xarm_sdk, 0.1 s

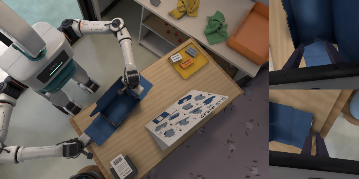R 512 -221 37, 2 18 -98, -4 -98 -18, 12. L 554 167 93, 2 0 -100, -100 9 -2, 70. Base. Camera 698 -98 1113, -14 27 -95, 82 57 5
right.set_servo_cartesian([511.7, -221.4, 37.0, -169.7, -0.6, -2.6])
right.set_gripper_position(83)
left.set_servo_cartesian([553.8, 167.2, 93.1, -178.7, 0.0, -95.1])
left.set_gripper_position(463)
base.move(0.0, 0.0, 0.0)

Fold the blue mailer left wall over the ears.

right.set_servo_cartesian([515.3, -208.1, 57.6, -154.2, -3.3, 0.6])
right.set_gripper_position(90)
left.set_servo_cartesian([554.0, 167.3, 83.1, -178.7, 0.1, -95.1])
left.set_gripper_position(461)
base.move(0.0, 0.1, 0.0)
